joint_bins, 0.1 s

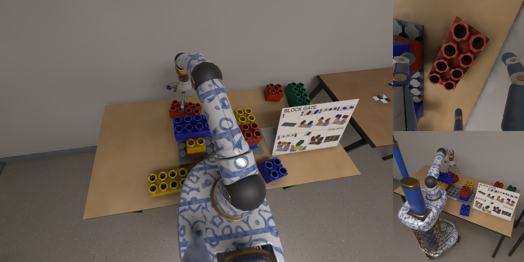R joints -11 62 0 59 -1 59 29, 657 116 149, -1 -1 -100, 95 -30 0, 142, tips 0 -92 141, 80 46 141, -80 46 141. Torso joints 571. Base. Head -8 60. Camera 7 142 859, 50 -7 -87, -14 -99 0

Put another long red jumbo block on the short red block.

128 130 128 127 128 127 128 255 128 128 128 128 128 128 128 128 128 128 128 128 128 128 128
